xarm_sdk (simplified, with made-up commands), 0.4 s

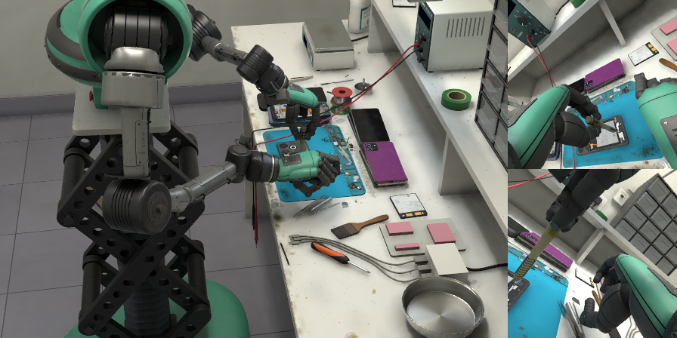R 398 -94 815, 62 1 -79, 79 2 62, 16, tips 17 25 106, 17 68 107, 6 44 74, -10 41 66, -21 39 60. L 356 7 888, 1 3 -100, -96 -26 -1, 5, tips 14 -38 124, 24 -57 125, 6 -58 124, -10 -43 56, -22 -42 51. Base. Camera 75 -1509 1888, 9 81 -58, 99 -12 -1
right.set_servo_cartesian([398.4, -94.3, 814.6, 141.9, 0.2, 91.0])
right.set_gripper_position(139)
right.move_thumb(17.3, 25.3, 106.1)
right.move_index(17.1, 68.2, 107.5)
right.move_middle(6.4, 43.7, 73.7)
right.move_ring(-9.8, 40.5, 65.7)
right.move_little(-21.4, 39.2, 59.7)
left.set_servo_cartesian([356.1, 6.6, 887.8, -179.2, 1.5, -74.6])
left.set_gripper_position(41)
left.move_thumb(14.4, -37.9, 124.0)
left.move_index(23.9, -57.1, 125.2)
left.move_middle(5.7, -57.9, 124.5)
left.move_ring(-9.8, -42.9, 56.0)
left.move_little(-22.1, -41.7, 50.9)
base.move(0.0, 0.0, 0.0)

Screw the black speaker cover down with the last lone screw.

right.move_thumb(17.4, 24.8, 106.7)
right.move_index(17.3, 68.3, 107.9)
right.move_middle(6.4, 43.7, 73.8)
right.move_ring(-9.8, 40.6, 65.9)
right.move_little(-21.3, 39.4, 59.5)
left.set_servo_cartesian([356.3, 6.5, 888.3, -179.2, 1.5, -74.6])
left.set_gripper_position(0)
left.move_thumb(15.4, -47.0, 121.0)
left.move_index(22.4, -51.2, 123.0)
left.move_middle(5.7, -53.9, 122.6)
left.move_ring(-9.9, -43.1, 56.4)
left.move_little(-21.8, -41.7, 50.9)
base.move(-0.2, 0.0, 0.0)
